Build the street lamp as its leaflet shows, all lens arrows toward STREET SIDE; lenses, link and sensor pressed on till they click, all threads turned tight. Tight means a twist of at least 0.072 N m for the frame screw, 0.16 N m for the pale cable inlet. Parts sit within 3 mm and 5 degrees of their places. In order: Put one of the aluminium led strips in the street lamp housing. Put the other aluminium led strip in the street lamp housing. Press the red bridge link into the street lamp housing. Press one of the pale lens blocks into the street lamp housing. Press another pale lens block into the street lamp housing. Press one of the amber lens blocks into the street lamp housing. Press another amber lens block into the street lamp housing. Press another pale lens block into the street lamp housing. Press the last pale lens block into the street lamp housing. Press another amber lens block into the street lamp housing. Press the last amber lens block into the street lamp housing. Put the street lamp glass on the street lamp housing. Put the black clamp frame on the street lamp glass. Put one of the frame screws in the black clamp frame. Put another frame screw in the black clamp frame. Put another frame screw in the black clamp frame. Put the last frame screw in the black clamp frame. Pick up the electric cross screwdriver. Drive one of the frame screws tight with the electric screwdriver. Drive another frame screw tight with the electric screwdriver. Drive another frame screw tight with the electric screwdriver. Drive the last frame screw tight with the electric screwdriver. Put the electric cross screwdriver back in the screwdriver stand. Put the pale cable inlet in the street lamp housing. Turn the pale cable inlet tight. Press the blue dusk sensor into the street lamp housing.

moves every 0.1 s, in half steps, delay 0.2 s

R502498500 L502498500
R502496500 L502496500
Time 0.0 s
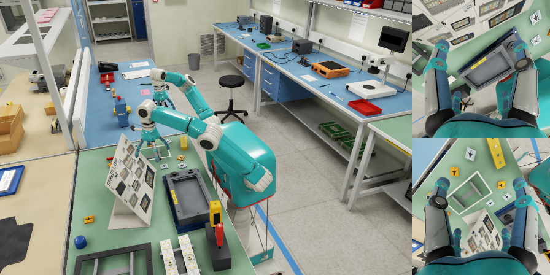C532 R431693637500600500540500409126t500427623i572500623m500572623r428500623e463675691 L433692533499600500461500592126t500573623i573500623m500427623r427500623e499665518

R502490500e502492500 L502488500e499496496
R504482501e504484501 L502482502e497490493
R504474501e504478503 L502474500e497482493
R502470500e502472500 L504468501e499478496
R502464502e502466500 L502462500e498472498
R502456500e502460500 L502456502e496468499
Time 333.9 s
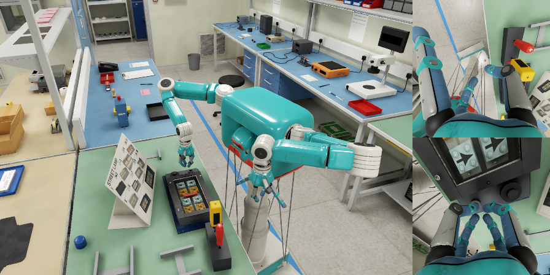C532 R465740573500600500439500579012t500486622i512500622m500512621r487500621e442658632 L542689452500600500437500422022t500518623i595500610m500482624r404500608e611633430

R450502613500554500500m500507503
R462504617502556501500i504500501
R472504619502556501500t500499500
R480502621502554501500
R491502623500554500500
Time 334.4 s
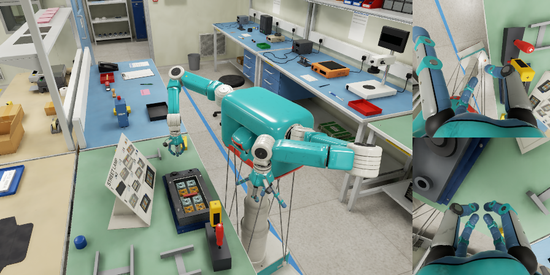C532 R451742602500600500486500599017t500485623i515500623m500515623r485500623e455652662 L542689452500600500437500422022t500518623i595500610m500482624r404500608e611633430

R501504622500554500500
R508504622502554501500
R511502621502554501500
R515502622500554500500
R519502622500554500500e578474529
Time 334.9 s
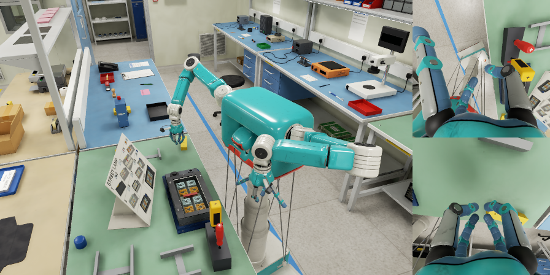C532 R450743635500600500536500593017t500485623i516500623m500515623r485500623e477645681 L542689452500600500437500422022t500518623i595500610m500482624r404500608e611633430

R521502620500552500500
R518506609500548500500
R514516581502536501500
R509524547502522501500
R504518521
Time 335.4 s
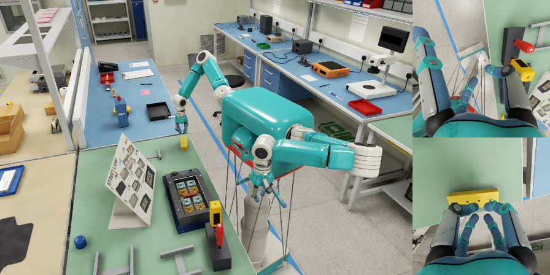C532 R454745666500600500575500566017t500485623i516500623m500515623r485500623e496638688 L542689452500600500437500422022t500518623i595500610m500482624r404500608e611633430

R500506507
hold
hold
R501518498
R499538497
R497542498
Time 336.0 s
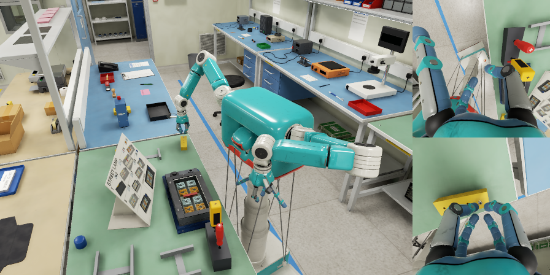C532 R455748670500600500579500562017t500485623i516500623m500515623r485500623e495638688 L542689452500600500437500422022t500518623i595500610m500482624r404500608e611633430

R498534499500502500500
R502518501
hold
R502500501
Rt500504500i496500500m500496500r504500500
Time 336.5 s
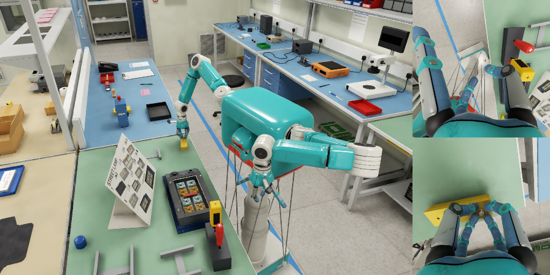C532 R454757669500600500579500561017t500485623i516500623m500515623r485500623e487641686 L542689452500600500437500422022t500518623i595500610m500482624r404500608e611633430

Ri495500500m500495500
Rt500505500r505500500
Rt500505500i495500500m500495500r505500500
Rt500504500i495500500m500499500r505500500
Rt500505500i495500500m500501500r505500500
